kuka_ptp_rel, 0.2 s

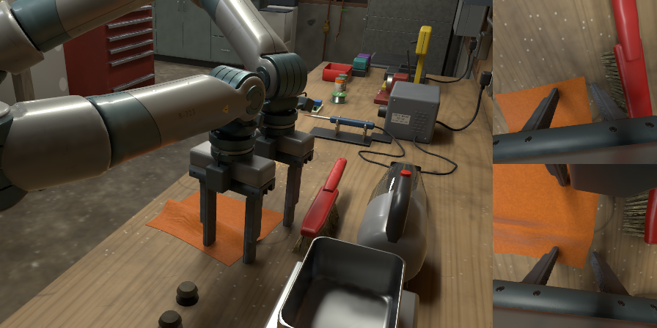R joints 93 -18 -91 54 93 -90 -7, 608 236 14, 0 0 -100, 98 -19 0, 69. L joints -54 140 33 94 119 -60 112, 634 367 14, 0 0 -100, 98 -19 0, 68. Torso joints 637. Camera 844 -325 450, -32 85 -43, 93 37 4

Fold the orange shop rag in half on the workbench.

R: PTP_REL {A1 -0.27, A2 0.11, A3 -0.09, A4 0.04, A5 -0.16, A6 0.12, A7 -0.08}
L: PTP_REL {A1 -0.51, A2 -0.01, A3 -0.04, A4 -0.35, A5 -0.08, A6 0.26, A7 -0.25}
L: GRIP(68.4)
